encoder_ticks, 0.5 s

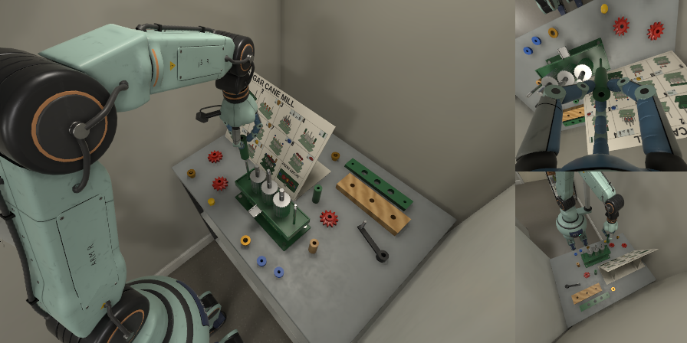R joints -22 15 97 -1 64 -18, 439 182 1126, -2 2 -100, 76 65 0, 20, tips 0 -18 145, 17 9 145, -14 8 144. Torso joints 311. Base. Camera 193 -245 1659, 32 48 -82, 77 -63 -7
1796,2219,3149,2042,2775,1844,20,0,-18,145,17,9,145,-14,8,144,311,0,0,2048

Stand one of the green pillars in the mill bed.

1797,2226,3163,2042,2755,1842,5,0,-3,137,-2,-5,133,0,-1,136,311,0,0,2048
